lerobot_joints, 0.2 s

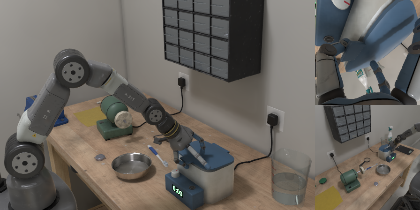R joints 16 28 107 2 7 -2, 518 -143 151, 60 -17 -78, 76 -20 62, 55, tips 0 -52 123, 97 0 108, 0 17 124, -98 0 107. Torso joints 279. Camera -178 -1008 795, 50 78 -39, 83 -56 -5
{"j1.pos": 16.2, "j2.pos": 27.9, "j3.pos": 106.5, "j4.pos": 1.5, "j5.pos": 7.0, "j6.pos": -2.3, "grip.pos": 43, "thumb_x.pos": 0.0, "thumb_y.pos": -51.5, "thumb_z.pos": 123.2, "index_x.pos": 96.5, "index_y.pos": 0.0, "index_z.pos": 107.5, "middle_x.pos": 0.0, "middle_y.pos": 16.5, "middle_z.pos": 123.6, "ring_x.pos": -98.0, "ring_y.pos": 0.0, "ring_z.pos": 106.6, "t1.pos": 278.7}

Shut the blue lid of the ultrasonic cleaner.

{"j1.pos": 16.1, "j2.pos": 28.2, "j3.pos": 106.7, "j4.pos": 1.5, "j5.pos": 6.7, "j6.pos": -2.2, "grip.pos": 43, "thumb_x.pos": 0.0, "thumb_y.pos": -51.1, "thumb_z.pos": 123.3, "index_x.pos": 98.3, "index_y.pos": 0.0, "index_z.pos": 105.9, "middle_x.pos": 0.0, "middle_y.pos": 16.3, "middle_z.pos": 123.6, "ring_x.pos": -98.2, "ring_y.pos": 0.0, "ring_z.pos": 106.4, "t1.pos": 278.7}
